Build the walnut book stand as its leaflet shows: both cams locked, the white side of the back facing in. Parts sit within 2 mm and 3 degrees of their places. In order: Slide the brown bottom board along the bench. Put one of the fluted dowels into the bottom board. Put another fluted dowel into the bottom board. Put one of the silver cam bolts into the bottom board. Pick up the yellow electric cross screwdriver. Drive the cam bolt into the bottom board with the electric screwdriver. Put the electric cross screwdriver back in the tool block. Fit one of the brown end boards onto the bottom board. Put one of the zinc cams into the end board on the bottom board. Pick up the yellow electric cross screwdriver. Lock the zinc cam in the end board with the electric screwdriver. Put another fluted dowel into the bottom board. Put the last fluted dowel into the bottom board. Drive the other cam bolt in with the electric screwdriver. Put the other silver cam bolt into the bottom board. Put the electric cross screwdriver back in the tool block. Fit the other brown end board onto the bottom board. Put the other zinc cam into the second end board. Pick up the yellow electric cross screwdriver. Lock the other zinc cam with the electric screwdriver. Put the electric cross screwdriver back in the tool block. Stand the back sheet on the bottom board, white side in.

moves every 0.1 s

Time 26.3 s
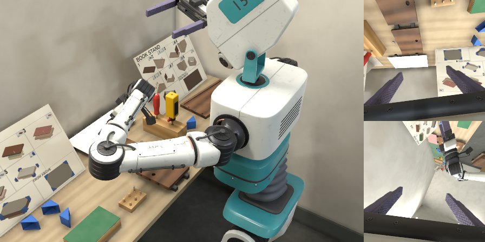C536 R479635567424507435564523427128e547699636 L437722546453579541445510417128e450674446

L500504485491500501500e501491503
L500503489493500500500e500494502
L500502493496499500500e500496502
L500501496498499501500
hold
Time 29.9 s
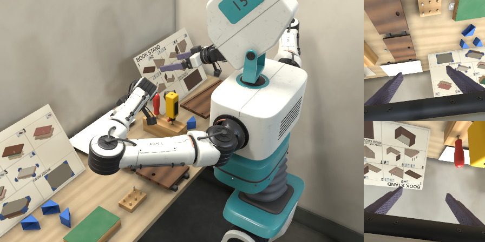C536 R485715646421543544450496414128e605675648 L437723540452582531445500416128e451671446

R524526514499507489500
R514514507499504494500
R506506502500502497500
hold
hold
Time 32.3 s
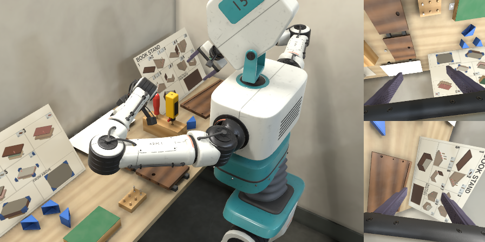C536 R515737674459574553437435542100e617681645 L437723540452582531445500416128e451671446

R523514521482534512500e502499498
R523514522484535512500e500499500
R523514522486536512500e499499500
R523515521487536512500
R522513521489537512500
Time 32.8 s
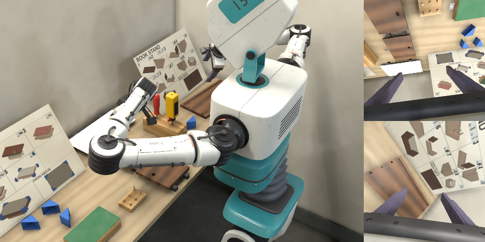C536 R527745686477582552497446584100e618681644 L437723540452582531445500416128e451671447

R523513521490538511500
R523514521491538511500
R522513520493538512500
R523513520494538511500
R523514520495539511500
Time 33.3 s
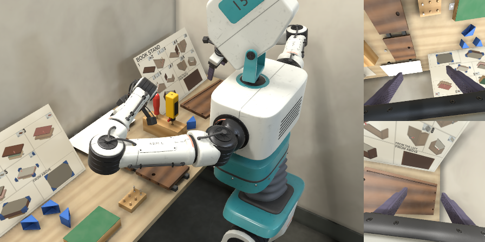C536 R540752697496587549565465567100e615682646 L437723540452582531445500416128e451671447

R523513521497539510500e490498502
R523513521499539510500
R523512521501540510500
R523513520502540509500
R523513520503539509500
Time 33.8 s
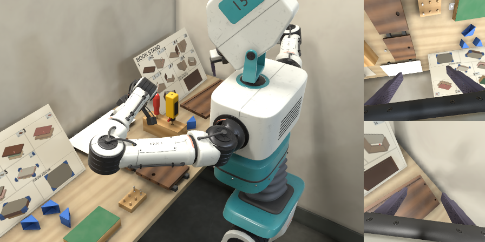C536 R552760709515588544598482502100e609683647 L437723540452582531445500416128e451671447

R523513520505539508500
R523512520507539508500e482503505
R522512520508539507500e480502504
R521511519508536507500
R513507511505522504500
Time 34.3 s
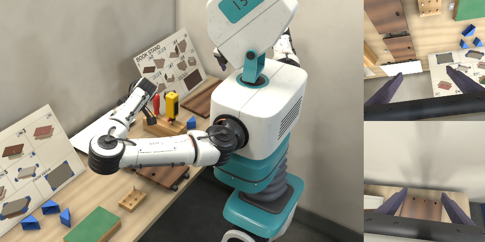C536 R564766720532587538577499436100e599685649 L437724540452582531445500416128e451671447

hold
hold
R500500500500500500500
R500500501
hold
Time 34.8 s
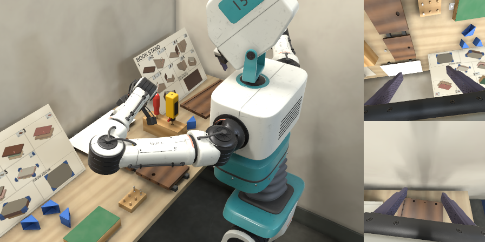C536 R564766720533587537575499434100e598686649 L437723540452582531445500416128e451671447

R500502501
R503512503
R505522506501499500500
R505525506
R504523504
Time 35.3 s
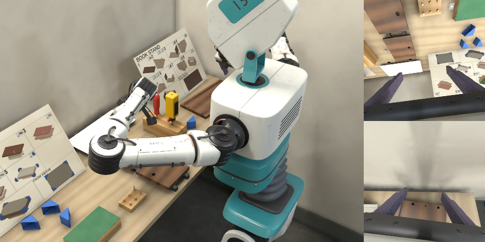C536 R566775722533586538576500435100e596689650 L437723540452582531445500416128e451671447

R502520502500500501500
R500518500
R498515498
R496512495
R493507492
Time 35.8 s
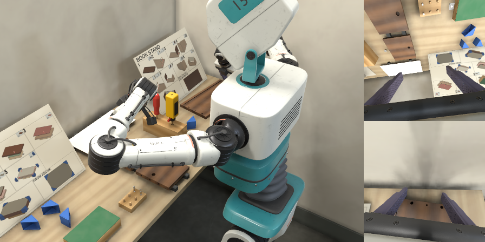C536 R565784721532587538576500435100e593692649 L437723540452582531445500416128e451671447

R490502489
R489500488e497496501
R488500487
R488500487
R490498489
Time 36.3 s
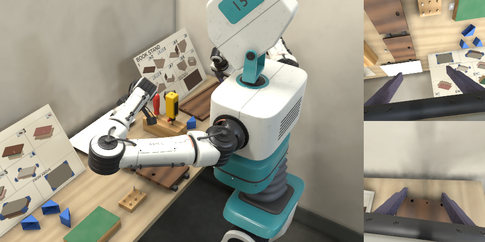C536 R560784715532587538576501435100e592691650 L437723540452582531445500416128e451671447

R495489494
R499478499
R498468497
R493462491
R488457486
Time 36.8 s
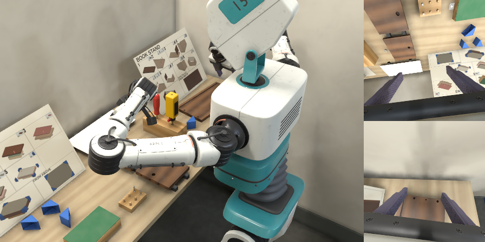C536 R557768711532587538576501435100e597687650 L437723540452582531445500416128e451671447

R487458485e503484500 Le500500501
R492473491
R498491497
hold
hold
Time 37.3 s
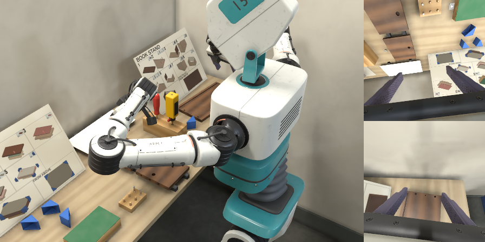C536 R554759708532587538576501435100e598682649 L437723541452582531445500416128e451671447

hold
hold
R500501500
hold
R500501500
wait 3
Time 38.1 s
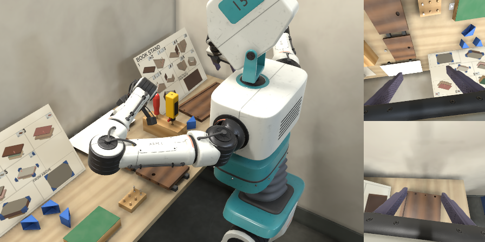C536 R554759708532587538576500435100e598683649 L437723540452582531445500416128e451671447

R491497478497499501460 L492481506
R482495456494498502460 L484461511
R479493448493498502460 L481454513
R480494448492498502500 L481455513
R480494448492498503500e497495500 L481455513e502480514
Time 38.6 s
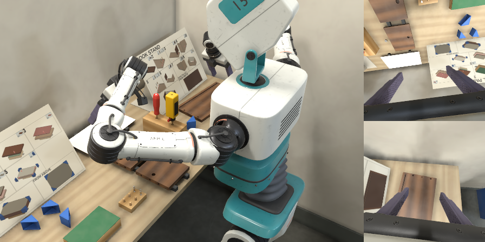C536 R546757687528591531578497438081e599682649 L429705546452582531445500416128e451664452

R480494448492498503460e496493500 L482457512
R480493447492498503460 L489474507500500500500
R479494447492498502460 L496492502
R478494447492498502460
R479494448492498503500 L500500500
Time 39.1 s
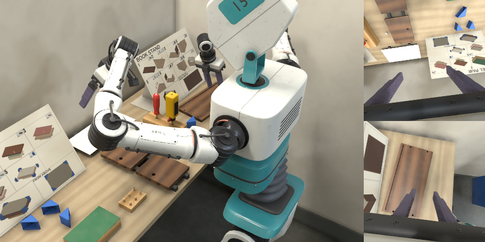C536 R535753658523595519581493442041e594680650 L424693549452582531445500416128e451659456

R480494448492498503478
R480493448492498503500e481494500
R479493448492498504500
R479493448492498504500
R479495448492497503500
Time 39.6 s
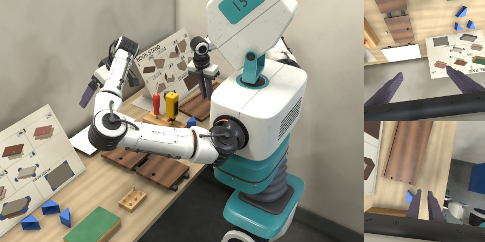C536 R524750630516598507584490446019e584678650 L424693549452582531445500416128e451659456

R478495448493497504500
R477496449493498504500
R476498450493498504500e471497495
R474502451492498504500
R473504453492498504500
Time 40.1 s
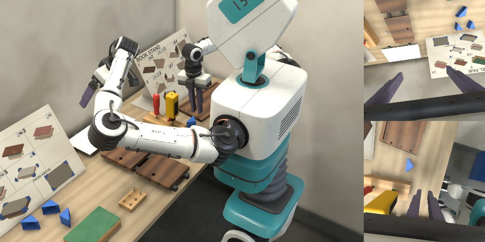C536 R512748601510599495587489452019e568678647 L424693549452582531445500416128e451659456

R471506454493498504500
R469508456494497504500
R469510457493497504500
R469511458493498505500e469509484
R468511459494498505500e471509483
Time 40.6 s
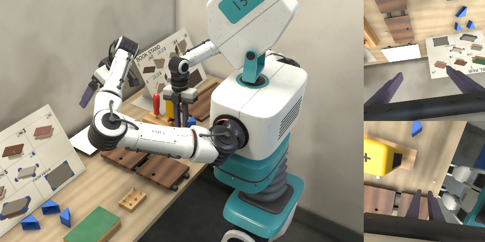C536 R496753577504598483590489457019e549682639 L424693549452582531445500416128e451658456

R468512459494498505500e471510481
R468512459494498505500
R468511459494498505500
R468511459494498505500
R468512459494498505500
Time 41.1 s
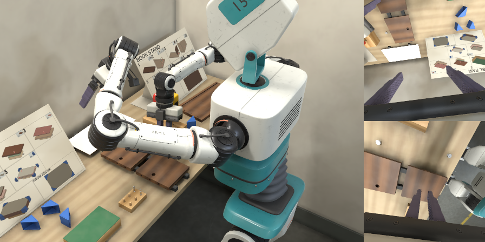C536 R479759553498596472592491462019e533689626 L424693549452582531445500416128e451659456

R467512459494498506500
R467511459494498506500e480512472
R468511460494498506500
R467512460494498506500
R467512460494498506500
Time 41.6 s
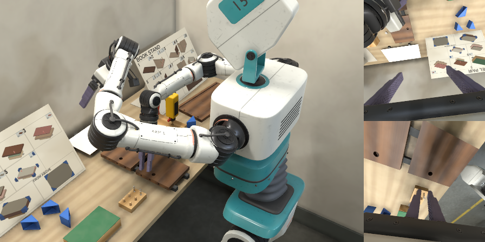C536 R462765530491592461594495467019e522698608 L424693549452582531445500416128e451659456

R467511460495498506500
R468511460495499506500
R470511462495499505500e490510460
R481507477497499504500
R492502494
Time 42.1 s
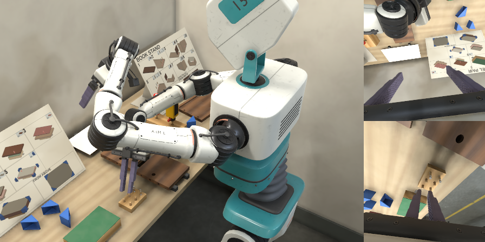C536 R447771510486587452596499470019e516704588 L424693549452582531445500416128e451659456

hold
hold
hold
hold
R506500513
